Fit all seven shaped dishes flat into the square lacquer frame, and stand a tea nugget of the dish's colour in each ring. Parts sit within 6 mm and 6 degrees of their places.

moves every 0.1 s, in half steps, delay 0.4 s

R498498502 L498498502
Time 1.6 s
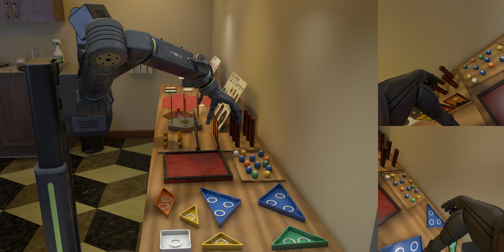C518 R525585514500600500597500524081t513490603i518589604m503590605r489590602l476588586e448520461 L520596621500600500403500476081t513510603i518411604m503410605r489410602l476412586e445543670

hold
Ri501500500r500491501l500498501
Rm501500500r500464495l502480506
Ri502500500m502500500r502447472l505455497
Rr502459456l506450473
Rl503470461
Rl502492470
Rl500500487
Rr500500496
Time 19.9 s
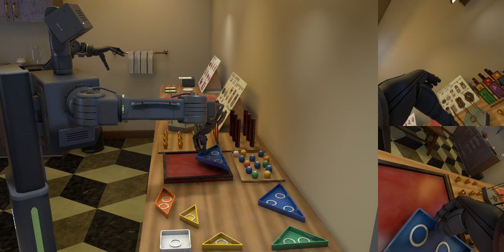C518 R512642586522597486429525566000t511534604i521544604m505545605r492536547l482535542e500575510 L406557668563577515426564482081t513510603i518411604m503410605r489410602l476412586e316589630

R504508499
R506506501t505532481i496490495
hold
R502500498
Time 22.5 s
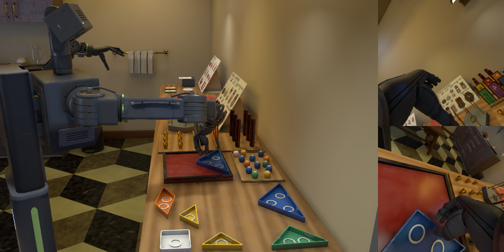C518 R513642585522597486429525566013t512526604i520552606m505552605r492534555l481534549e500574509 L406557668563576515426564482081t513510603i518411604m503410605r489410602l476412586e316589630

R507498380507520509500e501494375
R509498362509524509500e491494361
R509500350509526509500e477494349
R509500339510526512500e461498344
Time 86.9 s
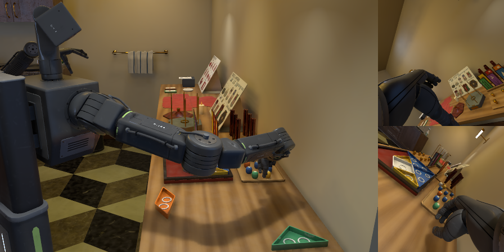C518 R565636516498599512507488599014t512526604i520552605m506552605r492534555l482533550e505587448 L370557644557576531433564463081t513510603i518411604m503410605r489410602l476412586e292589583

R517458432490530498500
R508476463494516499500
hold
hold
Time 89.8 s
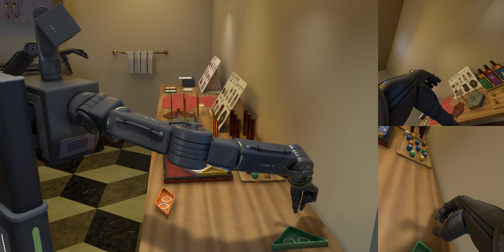C518 R578640471495600495563507578014t512526604i520552605m506553605r492534555l482533550e499576433 L370557644556577531433564463081t513510603i518411604m503410605r489410602l476412586e292589583

B481481500
B480479499
B486485499
hold
hold
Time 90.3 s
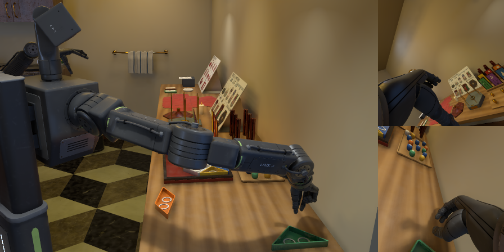C518 R578640470496600494563507578014t512526604i520552605m506553605r492534555l482533550e499576431 L370558643557577530433564463081t513510603i518411604m503410605r489410602l476412586e292589580

hold
hold
hold
hold
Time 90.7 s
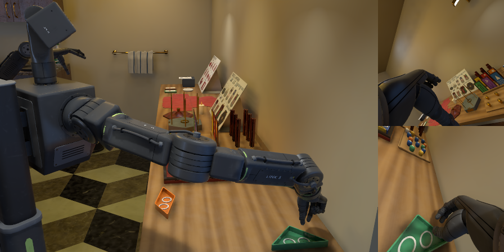C518 R579640458495600496563506578014t512526604i520552605m506553605r492534555l482533550e500576422 L371556630556576532433565464081t513510603i518411604m503410605r489410602l476412586e293589572

hold
hold
hold
hold
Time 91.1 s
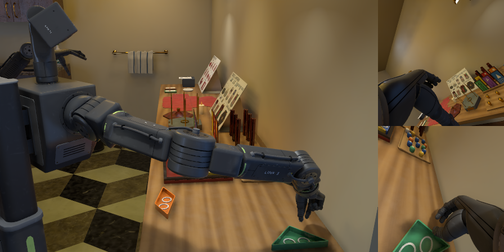C518 R579640460496600495563507578014t512526604i520552605m506553605r492534555l482533550e500576422 L370557633557577531433564463081t513510603i518411604m503410605r489410602l476412586e293589572

hold
R498504498
R496510497
R494518497
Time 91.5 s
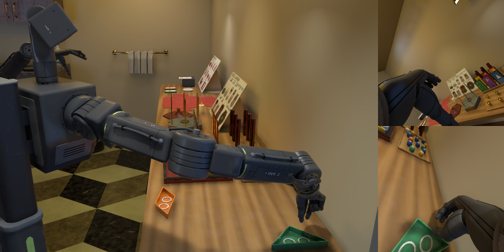C518 R579640460496600495563507578014t512526604i520552605m506553605r492534555l482533550e500576422 L371557633557577531433564463081t513510603i518411604m503410605r489410602l476412586e293589572

R495520495
R495516495
R496510497
hold
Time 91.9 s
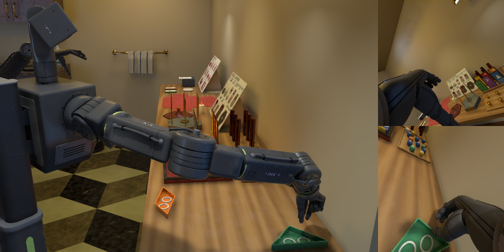C518 R579641460495600495563507578014t512526604i520552605m506553605r492534555l482533550e500576422 L371557633557577531433564463081t513510603i518411604m503410605r489410602l476412586e293589572

hold
hold
R500508500
R500520500
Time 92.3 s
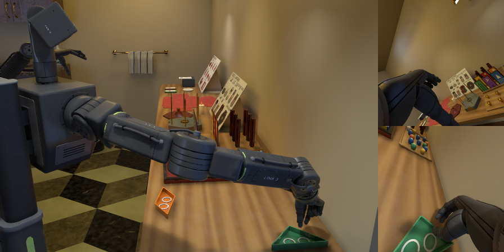C518 R578644459495600495563507578014t512526604i520552605m506553605r492534555l482533550e500577422 L371557633557577531433564463081t513510603i518411604m503410605r489410602l476412586e293589572

R500528500
R500530500
R500524500
R500518500t500502500i500498500m499497500
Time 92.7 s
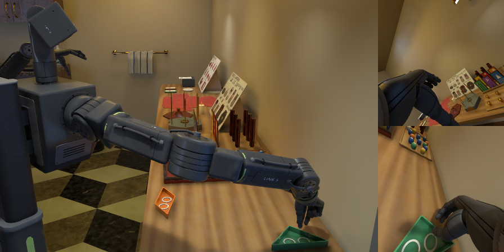C518 R578645460496600495563507578014t512526604i520552605m506553605r492534555l482533550e500577423 L371557633557577531433564463081t513510603i518411604m503410605r489410602l476412586e293589572

Rt500504500i500495500m499495500
Rm500495500
Rt500504500i500495500m500495500
Rt500504500i500495500m500495500
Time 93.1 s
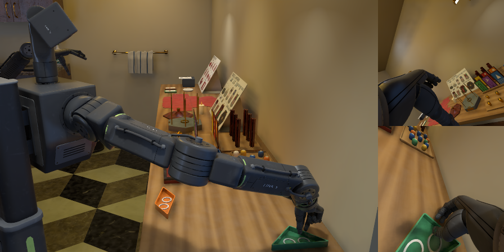C518 R579650460495600495563507578014t512526604i520552605m506553605r492534555l482533550e500581424 L371557633557577531433564463081t513510603i518411604m503410605r489410602l476412586e293589572

Rt500504500i500495500m500495500
R498496498t500504500i500496500m500498500
R498480498t501506498i499496498m500497498
R496458499t503519491i497491495m499491494r500500498l501500498
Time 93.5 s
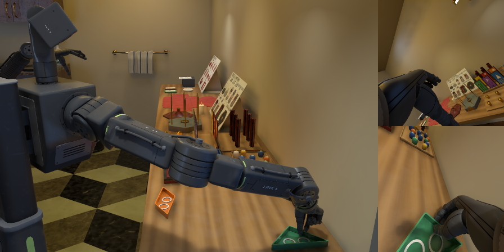C518 R579651460496600495563507578003t512531604i520547606m505547605r492534555l482533550e500582425 L371557633557577531433564463081t513510603i518411604m503410605r489410602l476412586e293589572

R493432503500498500500t504529483i496486492m499486491
R489418506500494500500t505531482i496485492m499486491r500500498
R479426517500486500500r500500498l501500498
R467446527500478500500m500487492r500500498
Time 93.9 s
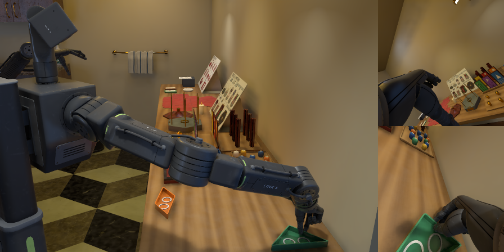C518 R579649460495600495563507578000t512532605i520544606m505544605r492534555l482533550e500581424 L371557633557577531433564463081t513510603i518411604m503410605r489410602l476412586e293589572

R451468543500470500500r500500498l500500498
R437486555502460500500r500500498l500500498
R421494569502450502500
R407498581502440502500t504530483r499500498l500500498
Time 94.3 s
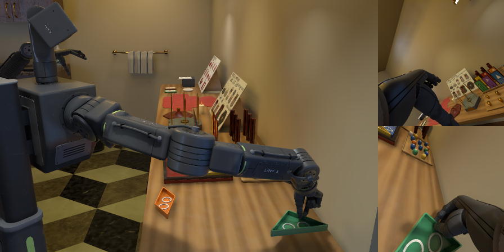C518 R577637462496600494559507580000t512533604i520543605m504543604r492534552l483533547e499574421 L371557633557576531433564463081t513510603i518411604m503410605r489410602l476412586e293589572

R393498593500432502500
R383498603500424500500
R376498608502420500500r500501498l500501499
R374498610502418502500
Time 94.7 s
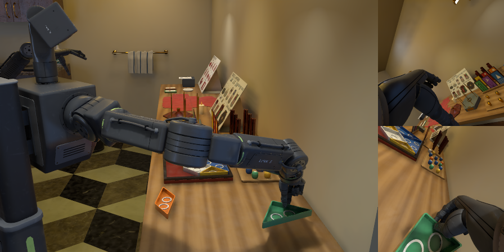C518 R566634471498600494538507592000t512533604i520543605m504543604r492534550l483533545e498569419 L371557633556577531433564463081t513510603i518411604m503410605r489410602l476412586e293589572

R373498612502418502500
R373498612500418502500
R373498612502418500500
R373498612502418500500e530580582
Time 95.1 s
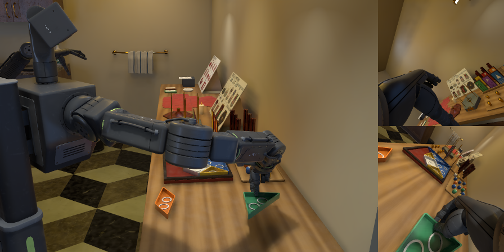C518 R547635489501600493495507600000t512533604i520543605m504543604r492534548l482534544e498569419 L371557633556577531433564463081t513510603i518411604m503410605r489410602l476412586e293589572

R373498612502418500500e534560596
R373496612500418500500e537538611
R373496612500418500500e539520627
R376496610500418500500e535504637
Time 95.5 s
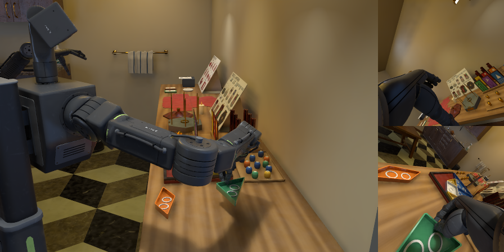C518 R526635508504600494450507586000t512533604i520543605m504543604r492535547l482534543e502582426 L371557633556577531433564463081t513510603i518411604m503410605r489410602l476412586e293589572

R383496603500422500500e529490642
R390496594502428500500e519478641
R402496582502436500500e510470633
R416498572502446500500e501468622
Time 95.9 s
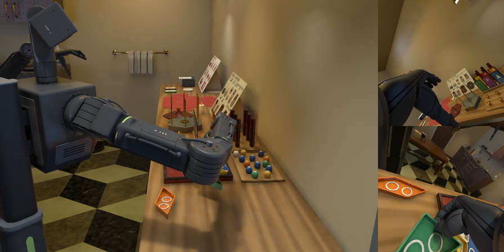C518 R504635527506600496415507553000t512533604i520543605m504543604r492535547l482534543e507590444 L371557633556577531433564463081t513510603i518411604m503410605r489410602l476412586e293589572

R433502556500456500500e495474598
R449506543500466500500e492478580
R463510529502476500500e491486557
R475512518502484500500e494488540
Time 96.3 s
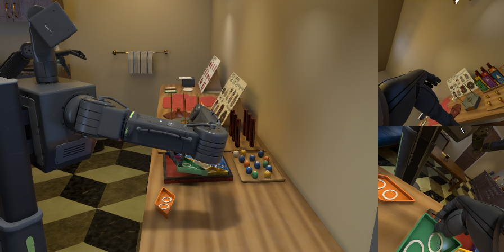C518 R486635543507600499401507513000t512533604i520543605m504543604r492535547l482534543e511587468 L370557633557577531433564463081t513510603i518411604m503410605r489410602l476412586e293589572

R486510510e496490524
R493506505m500487493r500501499l500501499e498490516
R498502502500498500500e499492508
Re499496504
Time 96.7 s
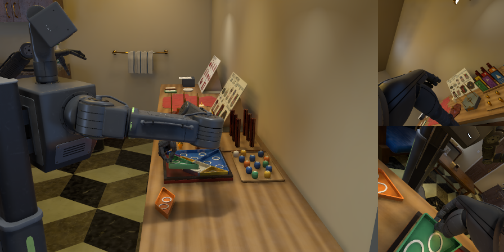C518 R477636551507600500400507493000t512533604i520543605m504543604r492535547l482534543e510583483 L370557633557576531433564463081t513510603i518411604m503410605r489410602l476412586e293589572

hold
hold
hold
hold
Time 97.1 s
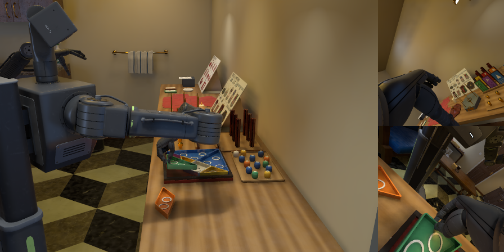C518 R476637552507600500401507490000t512533604i520543605m503543605r492535547l482535542e510582486 L370557633557576531433564463081t513510603i518411604m503410605r489410602l476412586e293588572

hold
R501500494
hold
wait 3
R499506496507500493500e503490496
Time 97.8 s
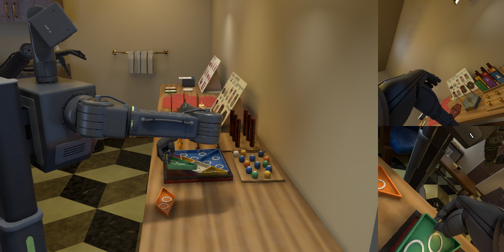C518 R476637552507600500401507490000t512533604i520543605m503543605r492536547l482535542e510582486 L370557633557576531433564463081t513510603i518411604m503410605r489410602l476412586e293589572

R497516493510500487500e505480493
R495520493510500489500e505478495
R499520494e502486500
R499518496e499492504
R500516498e499494508
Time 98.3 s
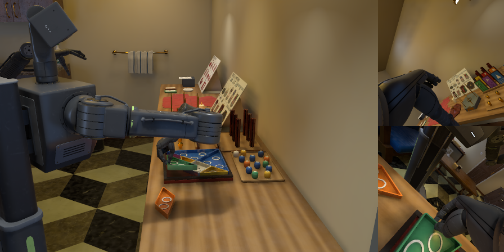C518 R476638552509600502401509490000t512533604i520543605m503543605r492536547l482535542e510581485 L370557633557576531433564463081t513510603i518411604m503410605r489410602l476412586e293589572

R502514498t503530483i496484492r500501500e499496508
R502512498
R502510498
R502510498
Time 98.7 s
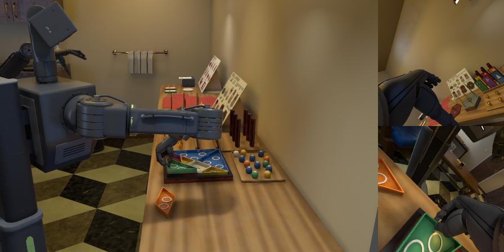C518 R476642552512599505401512491000t512533604i520543605m503543605r492536547l482535542e511579485 L370557633557576531433564463081t513510603i518411604m503410605r489410602l476412586e293589572

R500510498
R498510498
R497508495
R497506493
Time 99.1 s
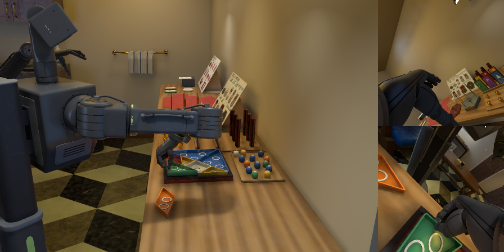C518 R476644552512599505401512491000t511534604i519543605m503543605r492536547l482535542e510578486 L370557633557576531433564463081t513510603i518411604m503410605r489410602l476412586e293589572

R497504493
hold
hold
hold
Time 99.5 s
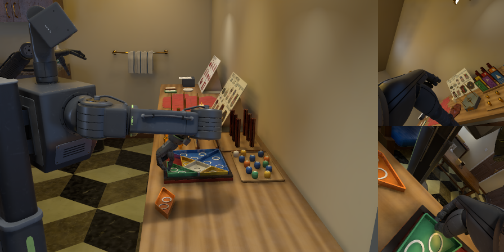C518 R476646552512599505401512491000t511534604i519543605m503543605r492536547l482535542e510579486 L370557633557576531433564463081t513510603i518411604m503410605r489410602l476412586e293589572

Rt501516493i499492496m501493496
Rt501500500i500500501m500499500
Rt500499500i500501500m500501500
Rt500499500i500502500m499502500
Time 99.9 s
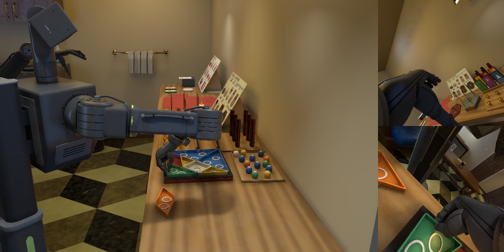C518 R475647551512599505401512491000t511534604i519543605m503543605r492536547l482535542e510580486 L370557633557576531433564463081t513510603i518411604m503410605r489410602l476412586e293589572

Rt500499499i500503499
Rt500498500m499503500
Rt500496500i500507500m500505500r500499503l500498502
Rt501497500m501505500l500498504
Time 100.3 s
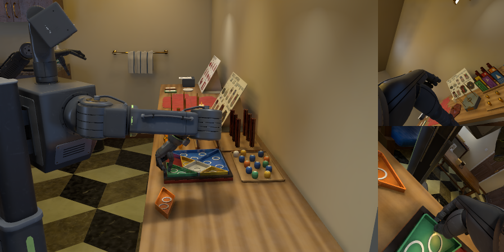C518 R475647551512599505401513491001t511531604i519544606m504545605r492536547l482535542e510580486 L370557633557576531433564463081t513510603i518411604m503410605r489410602l476412586e293589572

Rt501498500i501505500m502504500r500498506
Ri501503501r500500503l501500505
R500492498t501499501i501503501r500500503
R500478498i501502501r500500502
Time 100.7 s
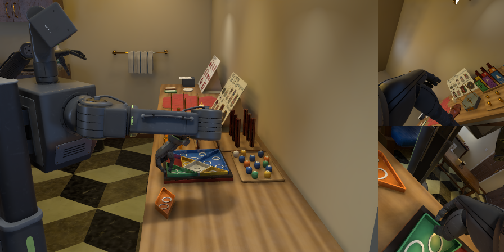C518 R476647551512599505401513491008t511528604i519549605m503549605r492536548l482534544e510580486 L370557633557576531433564463081t513510603i518411604m503410605r489410602l476412586e293589572

R499466492500502500500m501500500l500500501
R497460479500504500500i500499500r500500501l500500501
R496468449500508502500m500501501r500500501
R492480410497514506500e515486415
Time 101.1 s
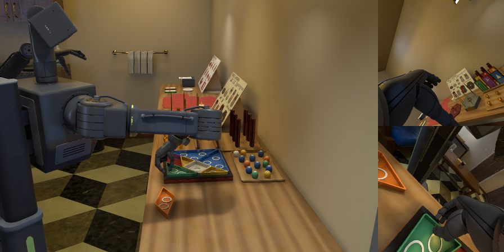C518 R475646551512599505401513491013t512526604i520553605m505552605r492535553l482533549e510579486 L370557633557576531433564463081t513510603i518411604m503410605r489410602l476412586e293589572

R489492375497520508500r500499501e515486375
R487498350496522510500e505492351
R486502344496524510500e492494343
R485508350495524509500
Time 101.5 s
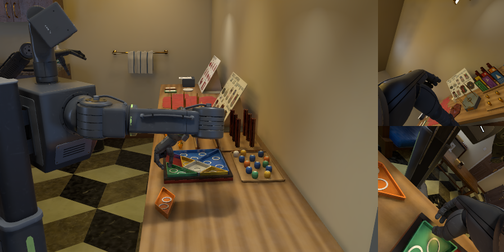C518 R475640547512599505401512494014t513526605i520552606m505553606r492535555l482533550e511577482 L370557633557576531433564463081t513510603i518411604m503410605r489410602l476412586e293589572

R486516370495520509500
R488520397497516508500
R491520428497510506500
R495514457497506504500
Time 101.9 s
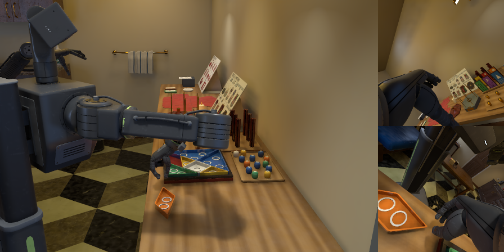C518 R473640522508600502401508507014t513526605i520552606m505553606r492534555l482533550e513575458 L370557633557576531433564463081t513510603i518411604m503410605r489410602l476412586e293589572

R497508477
hold
hold
hold
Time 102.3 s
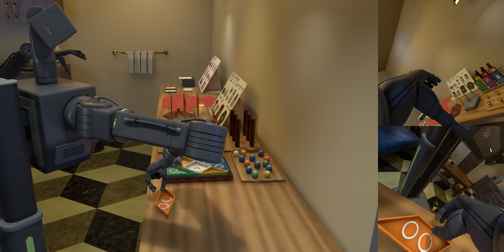C518 R471643506504600500401504515014t513526605i520552606m505553606r492534555l482533550e508575438 L370557633557576531433564463081t513510603i518411604m503410605r489410602l476412586e293589572

R499512496
R499522496
R497532495
R497532495
R498526498
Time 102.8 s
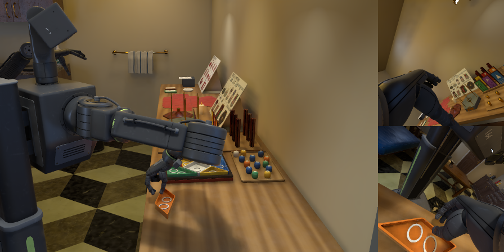C518 R471644504504600499401504516014t513526605i520552606m505553606r492534555l482533550e507575435 L370557633557577531433564463081t513510603i518411604m503410605r489410602l476412586e293589572

R498520498
hold
hold
hold
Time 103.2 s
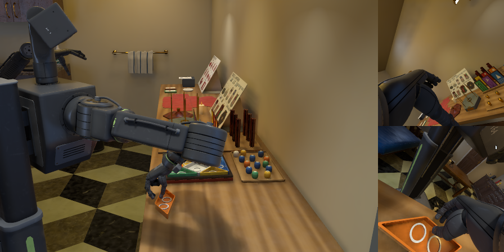C518 R471648504503600499401504516014t513526605i520552606m505553606r492534555l482533550e507577436 L370557633557577531433564463081t513510603i518411604m503410605r489410602l476412586e293589572

R500500498t500504500i500496500m500496500
Rt500506500i500494500m500494500
Rt500506500i500494500m500494500
Rt500506499i500494499m500493499
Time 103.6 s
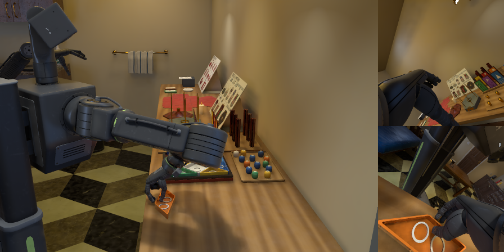C518 R471651504504600499401504516014t513526605i520552606m505553606r492534555l482533550e508577437 L370557633557576531433564463081t513510603i518411604m503410605r489410602l476412586e293589572

R498496498t500506499i500494499m500494499
R498480498t500507498i499496499m500496498
R500460502t502520491i497491496m499492495r500500498l500500498
R505438519500494500500t504531483i496486493m499487491
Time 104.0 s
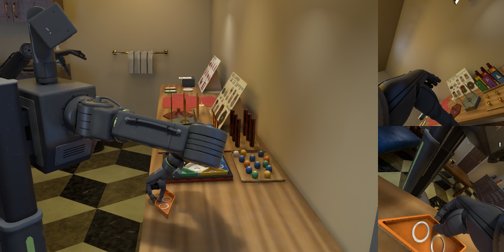C518 R471651504504600499401504516002t513532605i520547606m505547606r492534555l482533550e508578437 L370557633557577531433564463081t513510603i518411604m503410605r489410602l476412586e293589572

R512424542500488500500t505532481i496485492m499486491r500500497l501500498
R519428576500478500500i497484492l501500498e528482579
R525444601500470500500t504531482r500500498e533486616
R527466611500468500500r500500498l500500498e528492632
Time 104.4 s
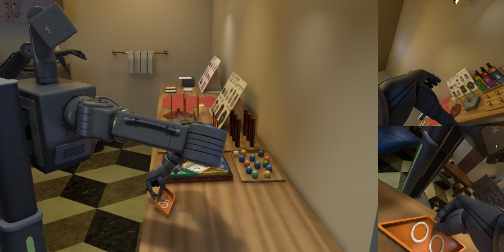C518 R471647504504600499401504516000t513534604i519544605m504544605r492534554l482533549e507577436 L371557633557577531433564463081t513510603i518411604m503410605r489410602l476412586e293589572

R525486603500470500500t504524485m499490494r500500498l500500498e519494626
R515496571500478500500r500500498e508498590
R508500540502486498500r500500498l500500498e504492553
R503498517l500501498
